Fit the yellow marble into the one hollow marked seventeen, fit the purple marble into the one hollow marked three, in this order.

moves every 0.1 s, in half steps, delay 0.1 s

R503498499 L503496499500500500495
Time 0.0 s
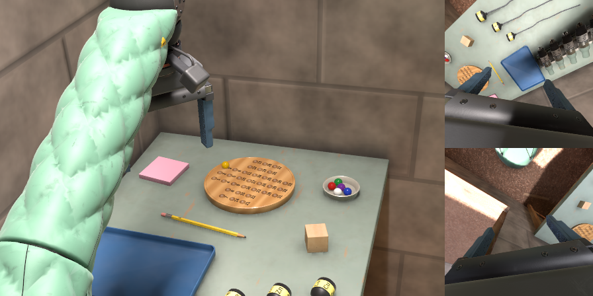C531 R616606473500600500410500456110e719606518 L476610432500600500410500456110e456609319

L506500511500502500500
L509508530500504500486
L514518558500506500500e497490553
L519528584500508500490e498480571
L523530601502510501500e500480587
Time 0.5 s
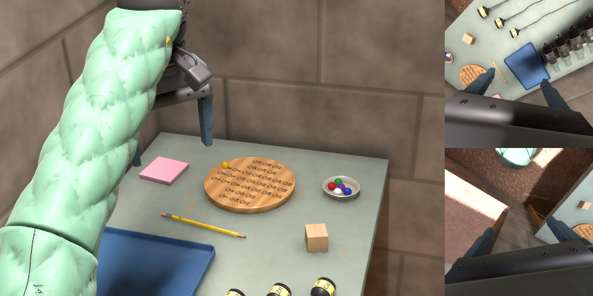C531 R616606473500600500410500456110e719606518 L477613440500600500409500459087e456608325

L523534605502510501489
L523536605501512503500
L523536605500512500490
L524536608500512500500
L524536608502510501489
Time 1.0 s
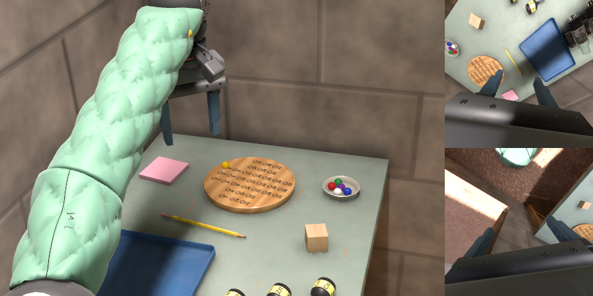C531 R616606473500600500410500456110e718606518 L483623467501600499405500468065e457606347

L524536608502512501500
L523536605502512501485e524510602
L523538605502512501500
L522542603502514501491
L521550600502516501500
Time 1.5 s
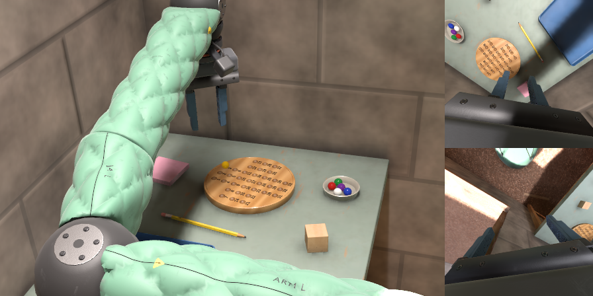C531 R616606473500600500410500456110e718606518 L488633494501600499402500478031e462608372

L520560595502514501500
L519570584501508503500
L515578572
L511578550
L508568527
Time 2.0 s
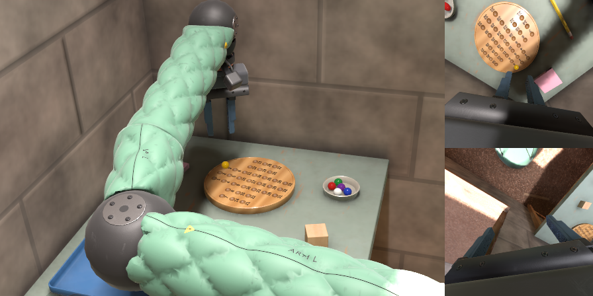C531 R616606473500600500410500456110e718606518 L492651517500600499401500486030e470614392

L504550510
L504530502
L503512499
L501504498
hold
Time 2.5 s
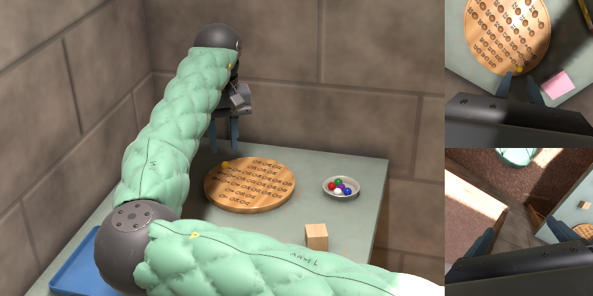C531 R616606473500600500410500456110e718605518 L493661519500600500401500486030e471619395

L503498499
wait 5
L503494497
hold
hold
hold
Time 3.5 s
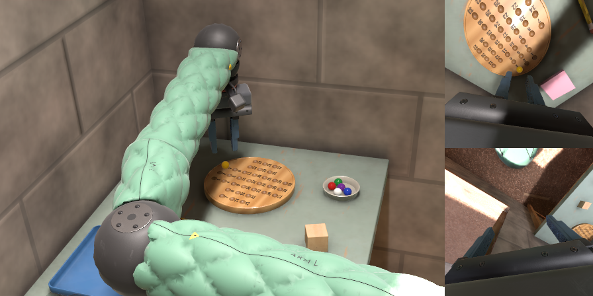C531 R616606473500600500410500456110e718606518 L493661519500600500401500486030e471620395

L502512494
L501528492
L499536491
L500530496
L501522498
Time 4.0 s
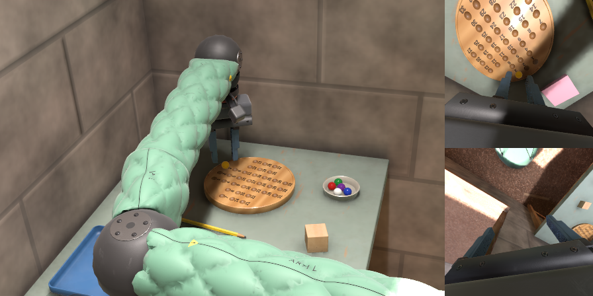C531 R616606473500600500410500456110e718606518 L493667518500600500401500486030e471622393

L503514499
L503506499
hold
hold
L501496498500500500470
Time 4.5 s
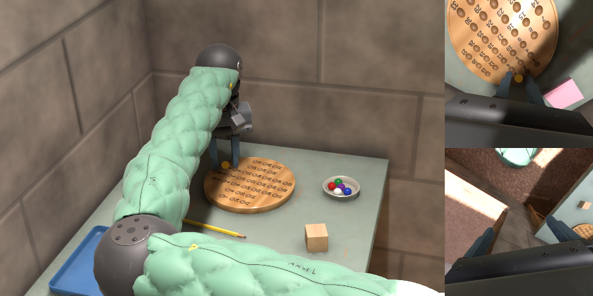C531 R616606473500600500410500456110e718606518 L493670518500600500401500486030e471624393

hold
hold
L503496499
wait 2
L504476495
L511460489
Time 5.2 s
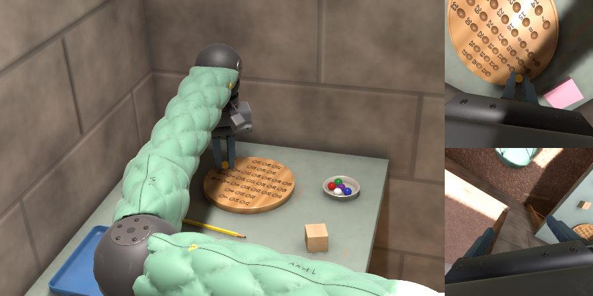C531 R616606473500600500410500456110e718606518 L493670518500600500401500486014e471624393

L529458467
L549472447
L550484443e488500473
L542496453e491502479
L528502469
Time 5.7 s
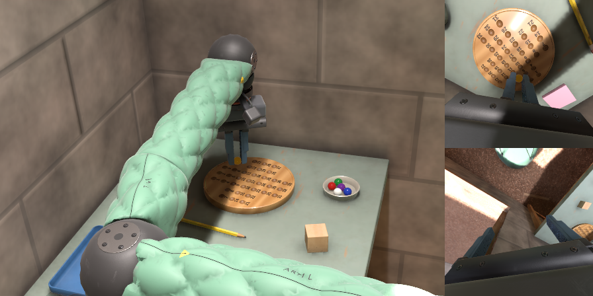C531 R616606473500600500410500456110e718606518 L500663509499600500401499486014e468621387

L520500483
L510500491
L507498494
hold
hold
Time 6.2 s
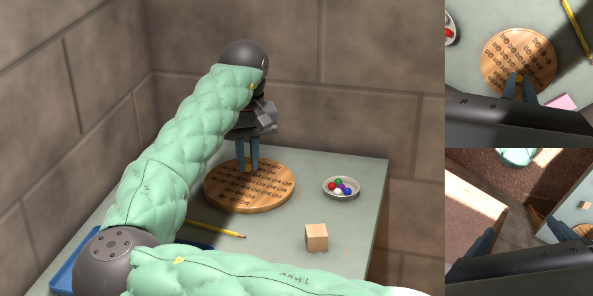C531 R616606473500600500410500456110e718605518 L504664505500600500401500486014e467621384

hold
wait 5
L502508501
L502520501
L503524499
L503518499
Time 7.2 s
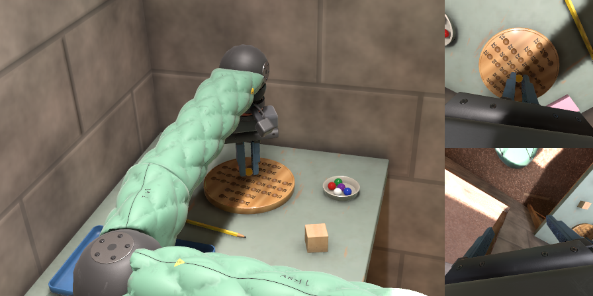C531 R616606473500600500410500456110e718605518 L504667505500600499401500486014e467622384

L503512499
L503508499502500501511
hold
L501500498
hold
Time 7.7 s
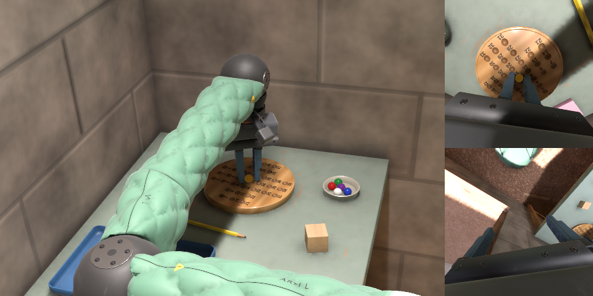C531 R616606473500600500410500456110e718605518 L504670505500600500401500486025e467624384

hold
hold
L504474500
L510452498
L532436496502500501500
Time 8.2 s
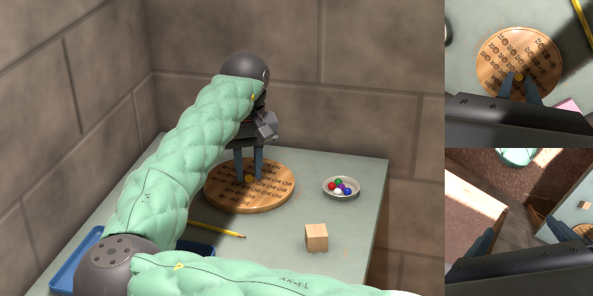C531 R616606473500600500410500456110e718605518 L504668505500600500401500486025e467624384

L558436492507500503500
L585452488516500509500
L601470486522498514496
L610486486524498515500
L612494487524498515500
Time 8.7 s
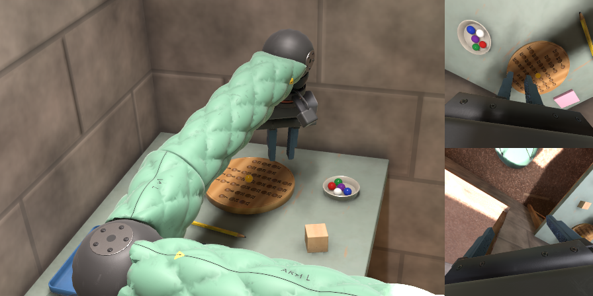C531 R616606473500600500410500456110e718605518 L523657502493599512401495485025e467619385

R503498499 L606502486524498515500
L597506487524498515500
L577514487518500510500
L559520490507500503500
L533522494
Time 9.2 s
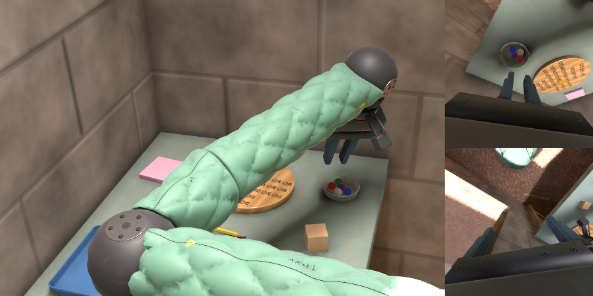C531 R616606473500600500410500456110e718605518 L546659499481593530403487482021e470621391

L512518497
L501510498
hold
L501498498
hold
hold
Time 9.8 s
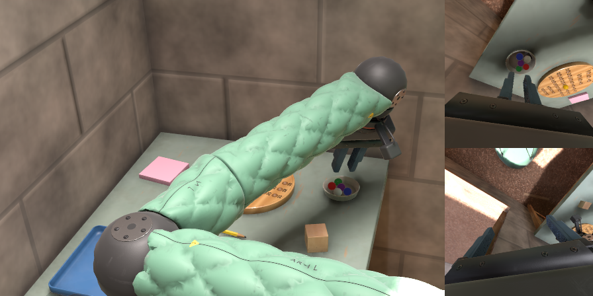C531 R616606473500600500410500456110e718605518 L549663499482594530403487482021e471623393

L501498498
hold
L499498497
L499498497
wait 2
L501498498505498504500
L501502498512496507500
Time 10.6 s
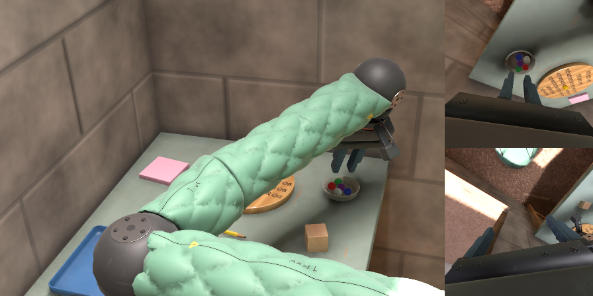C531 R616606473500600500410500456110e718605518 L549663499482594530403487482021e471623393

L501504498521496511500
L499506497529494514500
L499506497532492518500
L502508496533492518500
L503506499532492518500
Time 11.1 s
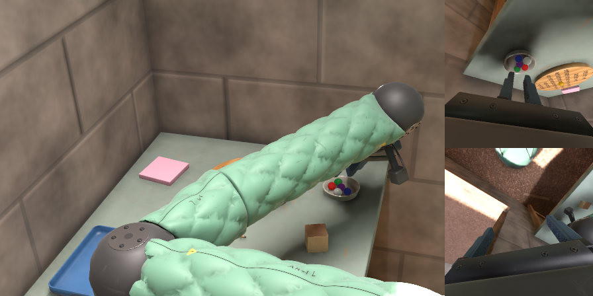C531 R616606473500600500410500456110e718605518 L548665499469582548406480473021e470625391

L501508498526494515500
L499514497518496510500
L498522495509498504500
L497518497
L497512497
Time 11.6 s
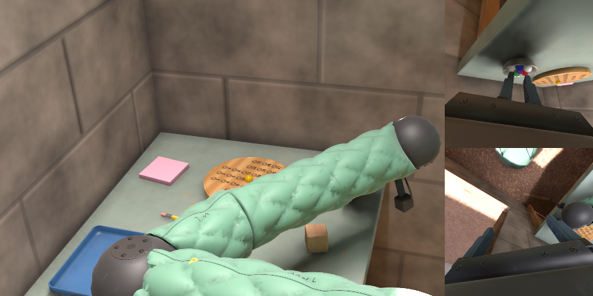C531 R616606473500600500410500456110e718605518 L548669498460570560409478465021e470629390

L499506497
hold
hold
L501498498500500500479
hold
hold
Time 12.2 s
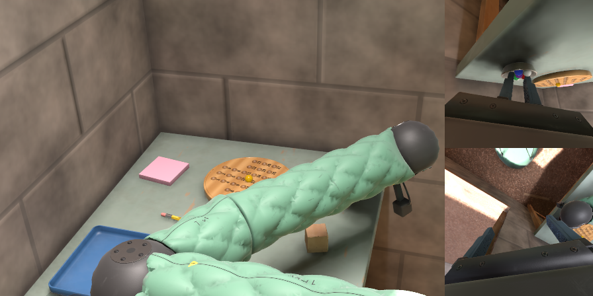C531 R616606473500600500410500456110e718605518 L547671498460570560409478465021e470630389

hold
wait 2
L506478500
L505454504
L487432514
L465428522498500499500
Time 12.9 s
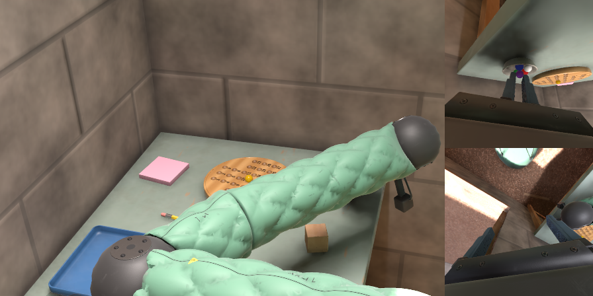C531 R616606473500600500410500456110e718605518 L548667498460570559409478465014e470628390

L454446522486502492500
L450472520474504485500
L440488523469506480500
L426496527467506480500
L411496530467506480500
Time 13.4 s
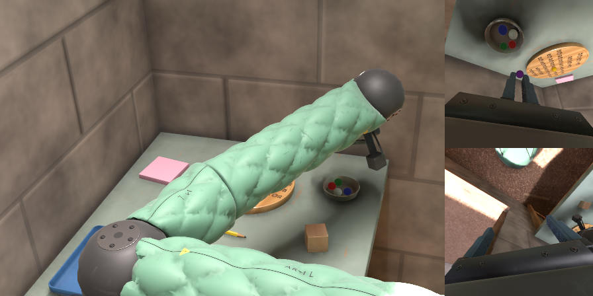C531 R616606473500600500410500456110e718605518 L536657504468581549406481471014e467621386

L404498531467506482500
L404498531467506482500
L406498532467506482500
L417500528467506482500
L427502523468504482500
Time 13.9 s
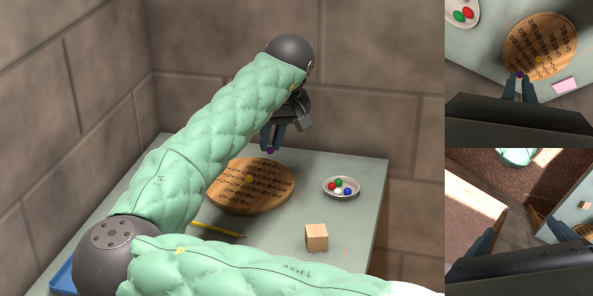C531 R616606473500600500410500456110e718605518 L512657513486596523402490481014e467618386

L437504521470504483500
L445506518476504485500
L450514516486502492500
L457522514
L475522507499500502500
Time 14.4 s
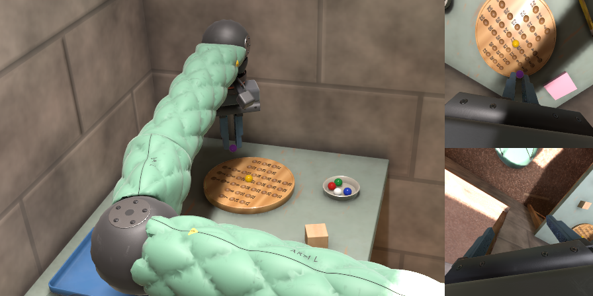C531 R616606473500600500410500456110e718605518 L496660518500600500401500485014e471618394

L490516502
L500508500
L503502499
hold
hold
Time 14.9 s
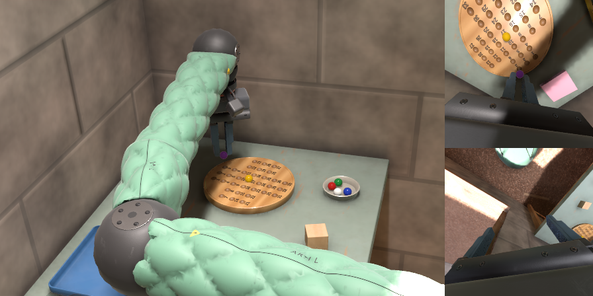C531 R616606473500600500410500456110e719605518 L492664520500600500401500485014e471619395

L501498498
hold
hold
L503496499
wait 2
L503494499
L504494500
hold
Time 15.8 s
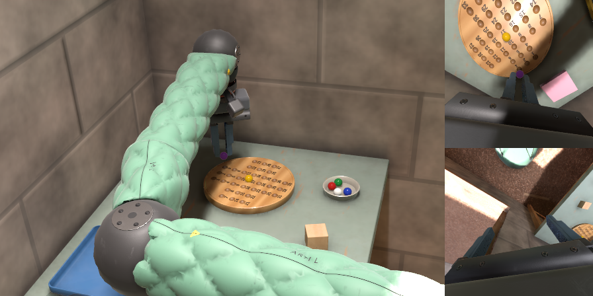C531 R616606473500600500410500456110e718605518 L492664520500600500401500485014e471619395

hold
hold
L501508498
L502518501
L502524501
L502518501
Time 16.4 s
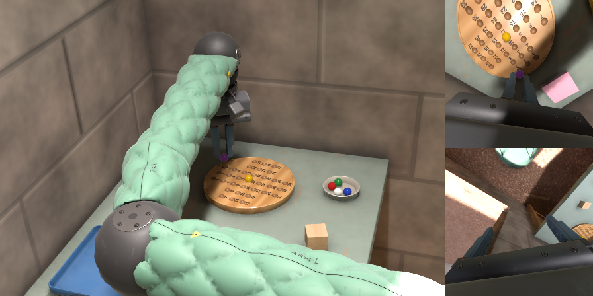C531 R616606473500600500410500456110e718605518 L492666520500600500401500485014e472620395

L501512498
L501508498500500500511
hold
hold
L503498499
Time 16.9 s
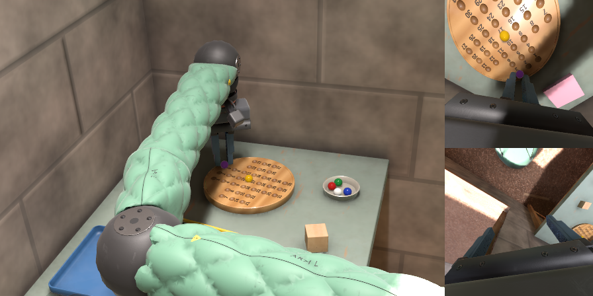C531 R616606473500600500410500456110e718605518 L492670520500600500401500485024e472622395

hold
hold
L503474499
L503448497500500500533
L508418492
